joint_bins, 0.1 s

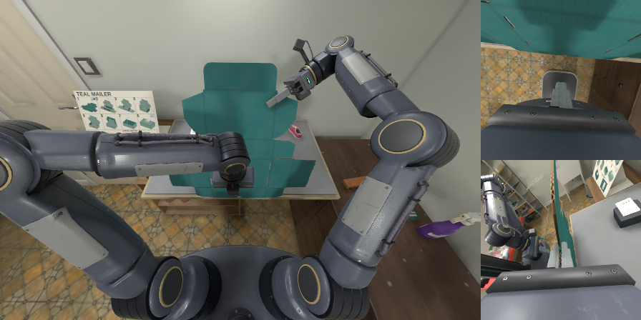R joints 3 35 14 50 32 104 -58, 508 -95 1313, -26 82 -51, 90 0 -45, 2. L joints -2 21 57 115 -39 71 76, 313 19 1120, 18 0 -98, 0 -100 0, 0. Torso joints 578. Base. Head 0 50. Camera 51 -1 1587, 64 0 -77, 0 -100 0

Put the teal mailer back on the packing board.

128 128 128 128 128 128 128 0 128 128 128 128 128 128 128 0 128 128 128 128 128 128
